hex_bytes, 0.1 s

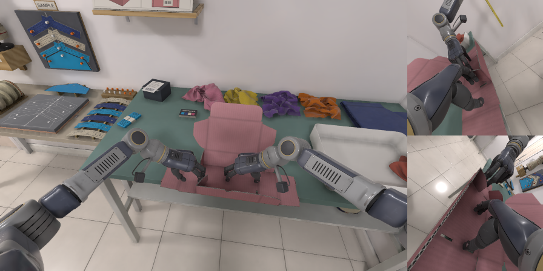R 140 603 436, 1 98 22, -99 -2 15, 86, tips 15 -4 124, 24 98 125, 6 96 125, -9 40 66, -21 39 60. L -42 583 424, 27 96 9, -96 26 11, 43, tips 15 -17 125, 23 -75 125, 6 -76 125, -10 -40 66, -22 -39 60. Base. Head 8 42. Camera 1419, 0 67 74, 100 0 0

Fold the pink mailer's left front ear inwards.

80080080080080080043E8008008008007F17FE80080080080080080080080080085C77482772D87C7DE8AF800800800800800800800800800800800800800800800800800800800800
